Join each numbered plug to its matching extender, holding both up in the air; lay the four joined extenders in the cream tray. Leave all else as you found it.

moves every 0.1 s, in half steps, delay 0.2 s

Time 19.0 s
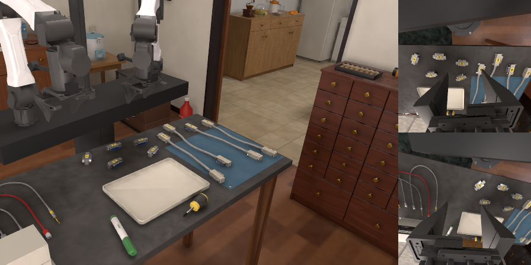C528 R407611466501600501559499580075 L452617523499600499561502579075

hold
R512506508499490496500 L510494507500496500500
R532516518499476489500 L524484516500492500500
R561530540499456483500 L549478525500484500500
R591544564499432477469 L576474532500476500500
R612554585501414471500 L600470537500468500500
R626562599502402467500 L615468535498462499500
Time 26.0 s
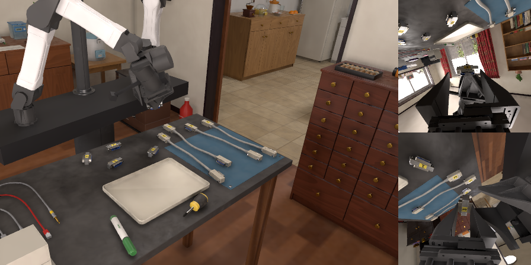C528 R471619514536576553470456584027 L467617519524525406597484521069

L517480464494498494500
L520482456
L520486454
L518490455
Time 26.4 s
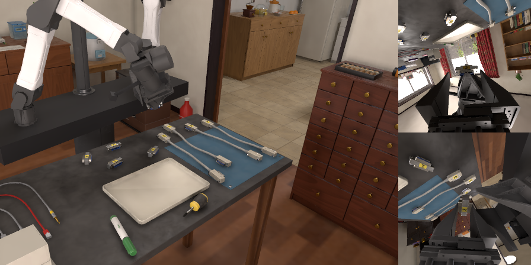C528 R471619514536576553470456584027 L468617517525524406596484522069

L516492461495500496500
L511492466
hold
hold
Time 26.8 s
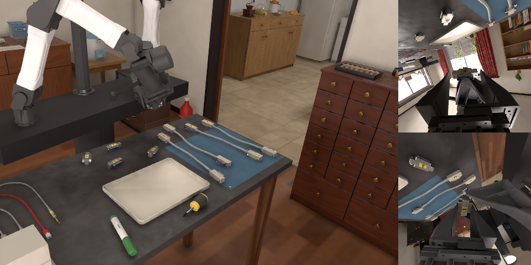C528 R471619514536576553470456584027 L470618513526525407596483522069

hold
L507486483494500498460
L507486485494500498460
L507486485494500498460
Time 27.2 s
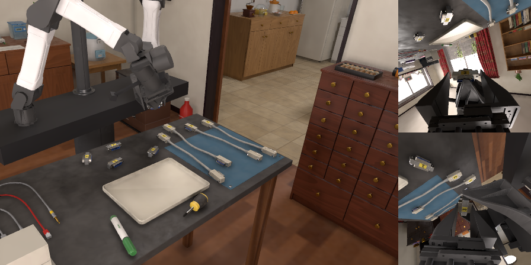C528 R471619514536576553470456584027 L470618512526524407596483522069

L505486485494502498490
L505486485494502498490
L505486485494502498490
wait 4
R510464503506502494513
hold
hold
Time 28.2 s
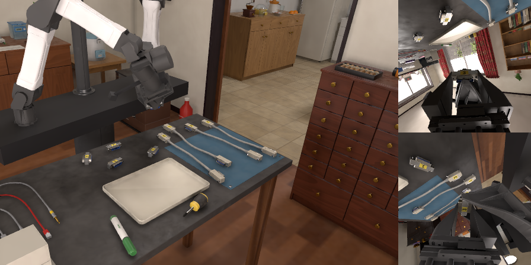C528 R471619514536577553470456584027 L470618512526524407596483523054

R508466502
R504468501504500495500
R494470498503498497500
R485462493502496499500 L505488489497502497500
R478448483 L506490495503504497500
R476432476504496495500 L510498514512506495500
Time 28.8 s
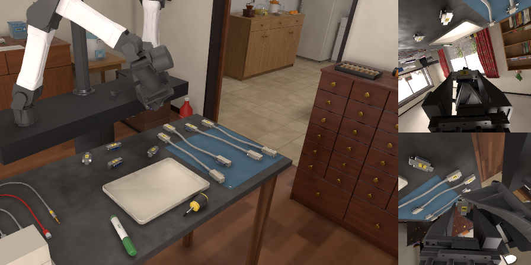C528 R470619514536576554470455584040 L470618512526524407596483522054

R480420469503496490500 L519510539523508492500
R488420471 L533496556528510492500
R496432480502496486500 L548464561524512491500
R506466487495494488500 L559446566522512490500
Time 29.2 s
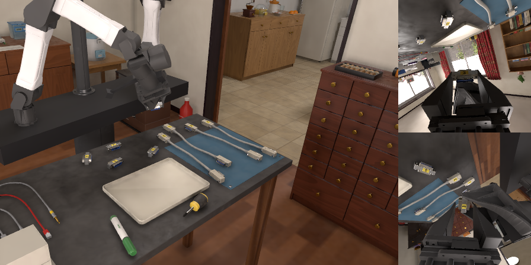C528 R467615511535577554471455584040 L472619514525529407596481520054

R513512491481490492500 L564440572524514491500
R523548492465482491500 L557436574523520492500
R534580492443470489500 L542430574523528492500
R537618503426456488529 L521420575519540493500
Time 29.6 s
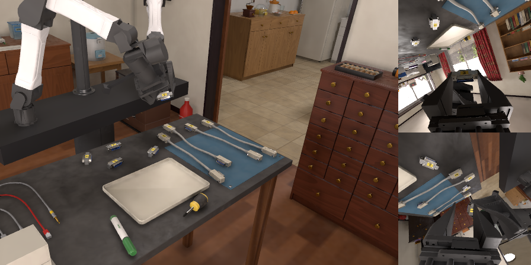C528 R467611509537577553468457584040 L482610523526532409595476518054

R535652517416444489500 L497410577512550493500
R530662526419442492500 L473402573506562494500
R526658531433448494500 L452392569500570494500
R525642529451462495500 L439386561492576491500
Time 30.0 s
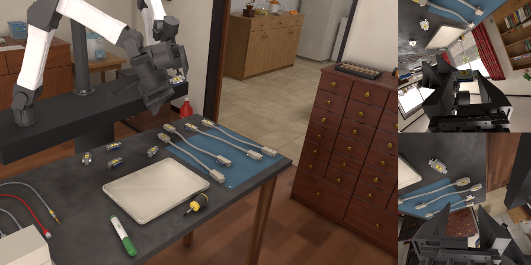C528 R469625513530588537451481585069 L490596533519535408595471508054

R528614523468474494500 L432382550486576490500
R529580515483484493500 L440390540483564488500
R525548508492490493500 L458410529485546489500
L471434518488530492500
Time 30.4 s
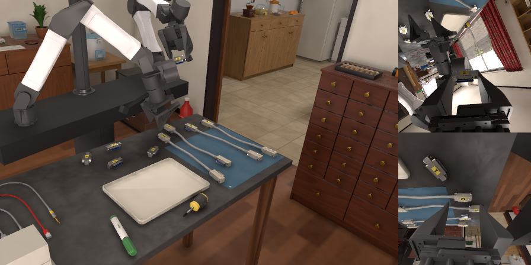C528 R471644519523595522436498577069 L487580541497532405593465486054

L481458513
L488472507
hold
hold
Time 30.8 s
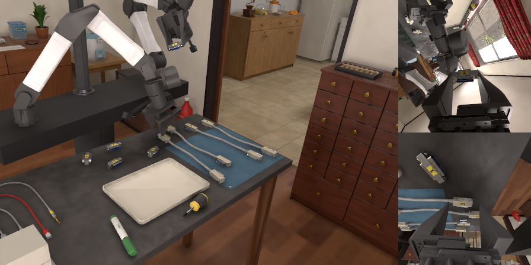C528 R473647520524595522434500575069 L484573543486527405589462476054

R516518501497500497500
R520526502497504495500 L499478502
R522542503
R522554503499504496500
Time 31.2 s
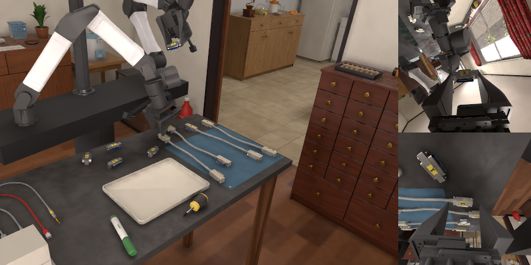C528 R473647520525594522434500575069 L483573544484528405589463474054

R522560505499504498500
R517560507
R514550509498504499500
R512538508498502499500
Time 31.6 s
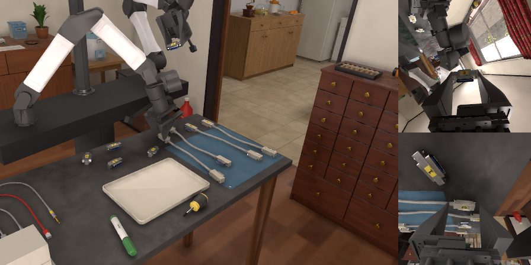C528 R474653520525594521434501575069 L483573544484528405589463474054

R512524508
R514518509499502498500
R514518509499502498460
R514516509499502498460
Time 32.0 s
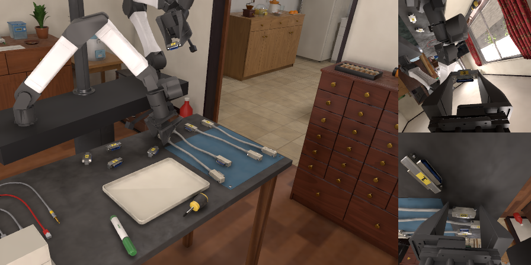C528 R474657520524595521435500576069 L483573544484528405589463474054

R515516507499502498460
R511516504499502498490
R511516504499502498490
R511516504499502498490
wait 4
R511480504499502496500
R510444503500502494500
R502420501504496493500
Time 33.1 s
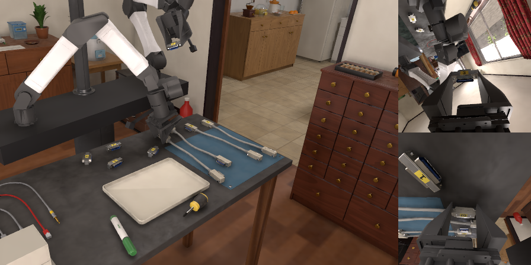C528 R474657521524595521434500576053 L483573544484528405589462474054

R495396496507488490500 L500476500
R494364494513480477500 L495470494491504495500
R485344493517470464500 L489466488489506496500
R462340486519462458500 L477476478
R445342481518458455500 L460490467490506499500
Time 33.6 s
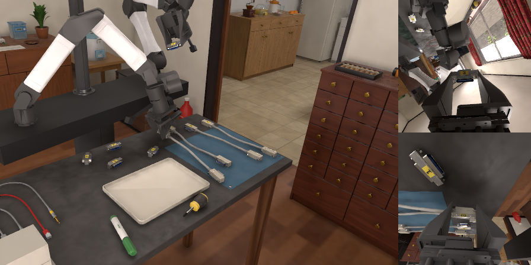C528 R474647520528593524432502574053 L483573544484527405589463474054

R434346482517454453500 L427498451487516500500
R426348483515452452500 L398512437485522502500
R422348482513452450500 L385532433488526507500
R419352479510454449500 L385542431489526507500
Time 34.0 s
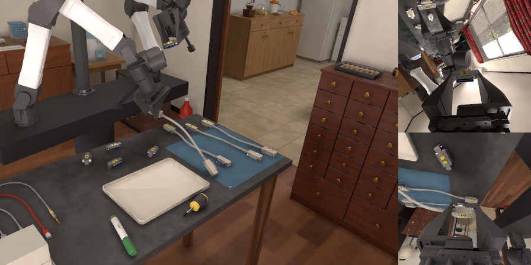C528 R465626516539586535424509564053 L476572539477524406587461469054

R425364479506462452500 L406544438492520506500
R440378484503470455500 L432544443496512505500
R467390498500480460500 L458538454499506504500
R495404511497488468500 L476528463499502504500
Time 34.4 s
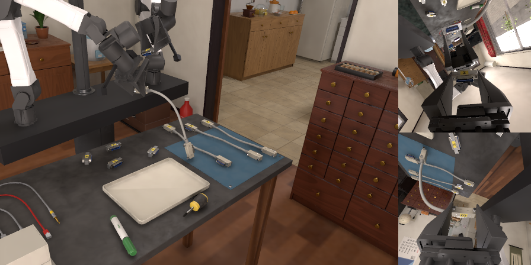C528 R456607513550575544418523553053 L459578533461522410582463456054

R510434522 L487518475
R520456525496494486500 L492512485499498502500
R522462524
R523468515497496491500
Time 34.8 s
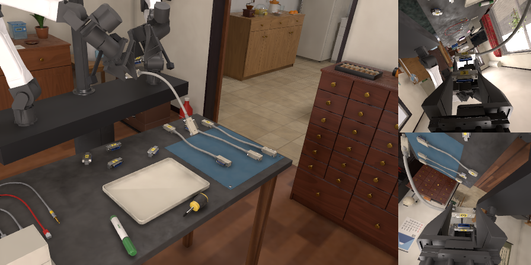C528 R451596512556567548419533549053 L454584527457523412581466452054

hold
hold
hold
R518474501
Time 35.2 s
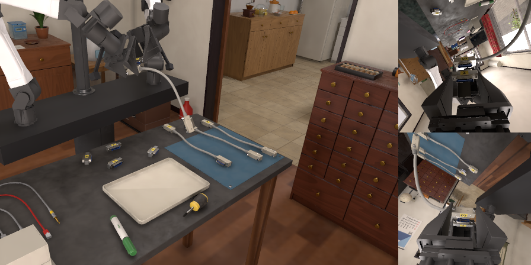C528 R451594515556567549418535546053 L453584527458522412581465452054

hold
hold
hold
L497506497
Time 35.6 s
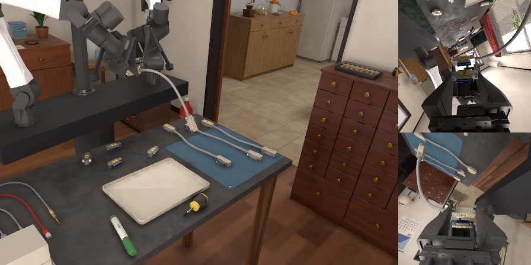C528 R451594515555568549418534546053 L453584527458523412581465452054

hold
hold
hold
hold
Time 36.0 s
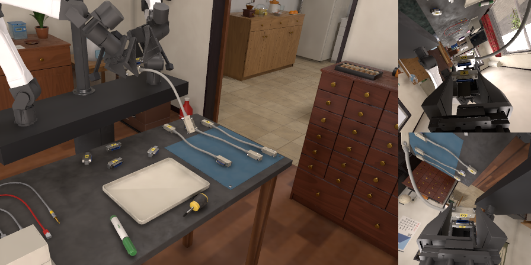C528 R451594515555568549418534546053 L453584527458523412581465452054

hold
R515472511504496489500 L492508498503502505500
R514474517508492488500 L488510498507504511500
R513474521508490488500 L486514498509506511500
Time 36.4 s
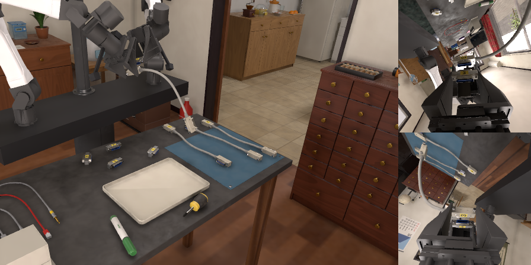C528 R451594515555568549418534546053 L453584527458523412581465452054

L486516498509506511500
hold
R514474515
hold
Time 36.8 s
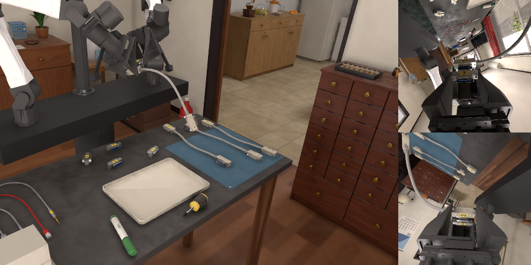C528 R451594516554567551417533545053 L453586527456524413581469451054

hold
R515476511504494489500
hold
hold
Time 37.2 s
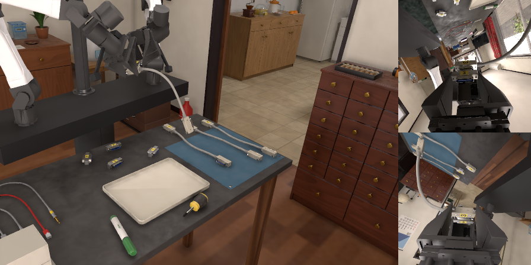C528 R451594517554567551417533545053 L452587527456525414581471450054

hold
hold
hold
hold
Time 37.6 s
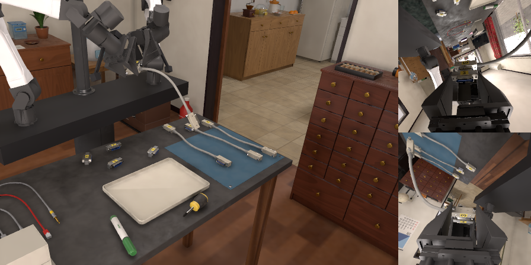C528 R451594517554566552417533545053 L452587527456525414581471450054

hold
R513476512505492489500 L496496499499502502500
R512476516507492490500 L499494498498500499500
R509476517507490490500
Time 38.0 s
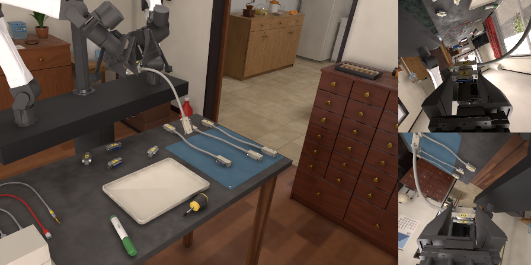C528 R451594517554566552417533545053 L452587527456525414581471450054

R511474518508490488500
R516464522509488484500 L498496499
R523454526511488478500 L499496498
R518458529510486480500 L502490494494500498500
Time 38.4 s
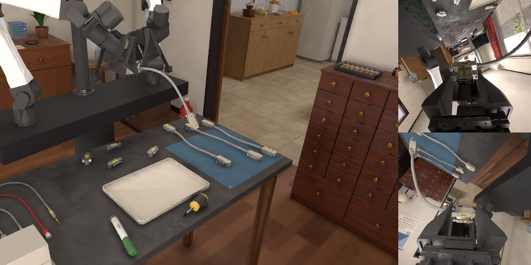C528 R451594517553566553416532544053 L452587527456525414581470450054

R513464531511486485500 L507482490491498495500
R508468534510484486500 L510474486487496494500
R506470535512484489500 L514470483485496493500
R508464542515482486500 L512470481
